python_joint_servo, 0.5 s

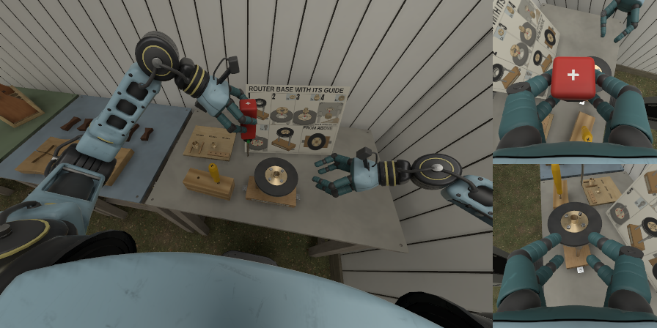R joints 25 84 -43 125 -54 43 -156, 390 -160 229, 15 81 -57, 98 -18 0, 35, tips 18 -26 130, 19 26 131, -19 25 131, -19 -25 131. L joints 49 42 -30 119 -93 84 -106, 453 70 353, 19 -69 -70, -97 -26 0, 34, tips 18 24 130, 19 -26 132, -19 -26 131, -19 24 131. Torso joints 814. Base. Head 10 57. Camera 123 12 651, 53 10 -84, 17 -98 0
right.servo_j([0.443, 1.474, -0.745, 2.188, -0.948, 0.753, -2.730])
right.gripper.move(0.035)
right.move_thumb(0.018, -0.026, 0.130)
right.move_index(0.019, 0.026, 0.131)
right.move_middle(-0.019, 0.025, 0.131)
right.move_ring(-0.019, -0.025, 0.131)
left.servo_j([0.849, 0.731, -0.530, 2.075, -1.619, 1.469, -1.843])
left.gripper.move(0.034)
left.move_thumb(0.018, 0.024, 0.130)
left.move_index(0.019, -0.026, 0.132)
left.move_middle(-0.019, -0.026, 0.131)
left.move_ring(-0.019, 0.024, 0.131)
torso.move(0.814)
base.move(0.000, 0.000, 0.000)
head.move(0.176, 0.996)

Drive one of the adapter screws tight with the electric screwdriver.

right.servo_j([0.441, 1.474, -0.747, 2.188, -0.948, 0.751, -2.733])
right.move_thumb(0.018, -0.025, 0.130)
right.move_index(0.019, 0.025, 0.131)
left.servo_j([0.961, 0.454, -0.816, 2.161, -2.037, 1.434, -1.370])
left.gripper.move(0.019)
left.move_thumb(0.019, -0.009, 0.113)
left.move_index(0.019, 0.024, 0.098)
left.move_middle(-0.019, 0.024, 0.098)
left.move_ring(-0.019, -0.023, 0.098)
torso.move(0.815)
head.move(0.174, 0.995)
